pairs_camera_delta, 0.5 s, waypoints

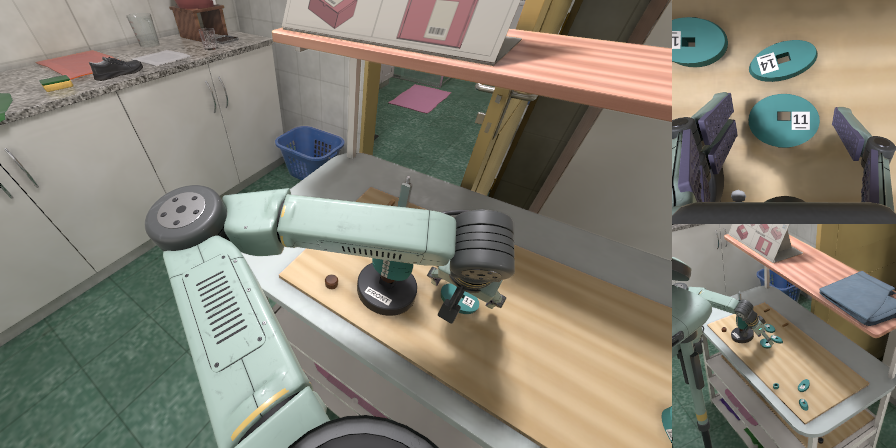R 245 121 572, 29 39 87, 78 43 -45, 89. Base. Head 13 44. Camera 538, 0 -72 -69

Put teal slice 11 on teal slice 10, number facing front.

position x=+0 y=+13 z=+13 rotation rx=+0.0 ry=+0.0 rz=-0.1 grip=-8 | base forward=+0 left=+0 turn_left=+0.0
